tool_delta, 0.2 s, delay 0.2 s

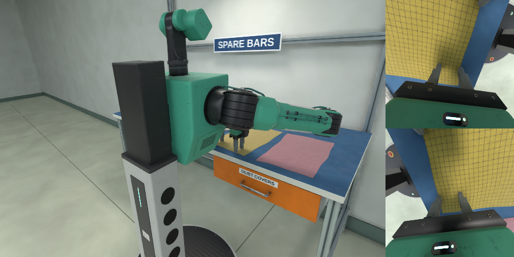R 222 515 1018, 0 100 0, 73 0 68, 42. L 128 515 1121, -1 100 0, -73 -1 -69, 42. Base. Camera 1332, -2 36 93, 100 5 0

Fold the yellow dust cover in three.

R499500503 L500499503 B500500500
